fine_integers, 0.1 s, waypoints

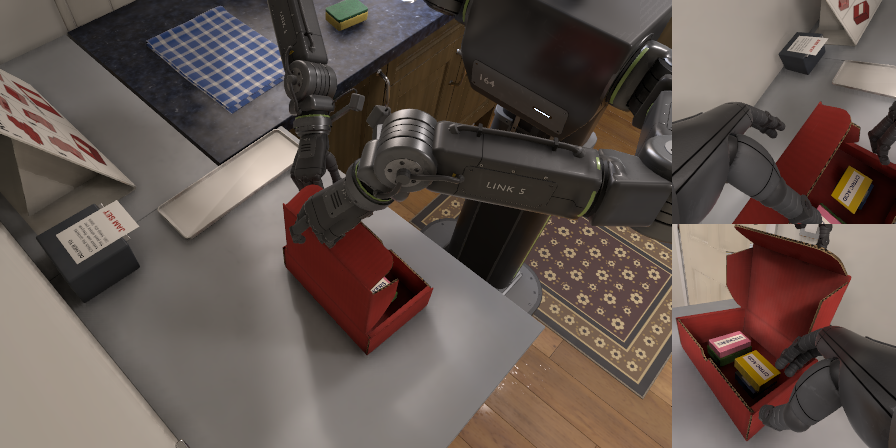R 470 -120 99, -5 50 -87, 92 35 14, 40, tips 13 13 104, 20 65 105, 5 66 105, -8 34 56, -18 33 50. L 569 -22 225, -26 -11 -96, -85 49 17, 81, tips 12 10 103, 20 -89 104, 5 -90 105, -8 -34 55, -18 -33 50. Base. Camera 886 274 841, -42 -39 -82, -70 71 2
47019,-11966,9852,-15198,-22953,-5648,4015,1260,1274,10402,2034,6513,10496,525,6586,10499,-844,3372,5564,-1777,3333,4972,56936,-2247,22538,14585,-24588,-554,8060,1246,1023,10327,2012,-8903,10423,517,-8953,10537,-821,-3357,5511,-1809,-3290,4984,0,0,0

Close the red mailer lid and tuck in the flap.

51061,-14342,8847,-14072,-23427,-5929,3999,1267,1279,10403,2034,6522,10497,523,6515,10493,-856,3405,5415,-1783,3257,5036,56861,-2724,19962,14585,-24681,-672,8060,1249,1032,10324,2008,-8931,10480,511,-8932,10526,-825,-3382,5448,-1796,-3306,4929,-4,-15,-12
